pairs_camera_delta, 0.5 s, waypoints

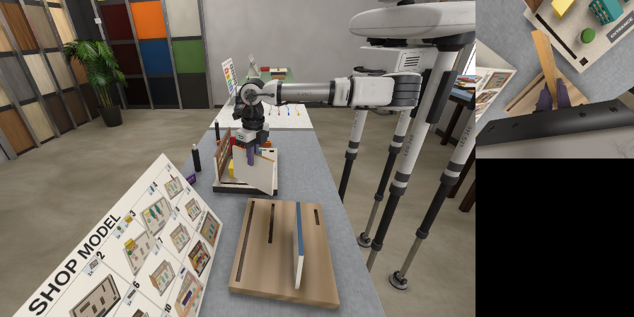R 49 7 736, 3 86 51, 66 -40 63, 10. Base. Camera 549, -5 -87 -49

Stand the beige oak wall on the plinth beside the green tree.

position x=-24 y=-21 z=+53 rotation rx=-1.1 ry=-22.4 rz=-11.8 grip=-3 | base forward=+0 left=+0 turn_left=+0.0
